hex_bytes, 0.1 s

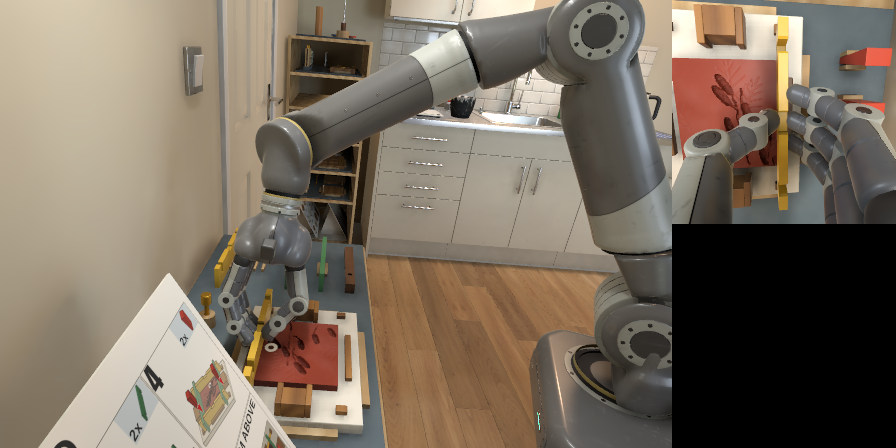R -85 409 526, -11 95 -30, -99 -10 5, 4, tips 0 -16 175, 30 11 178, 0 11 178, -30 12 178. Base. Camera 488, 3 40 92, 100 -8 0

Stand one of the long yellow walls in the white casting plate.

7EF8058137F7824800FFF800800800800800800800800800800800800800800800
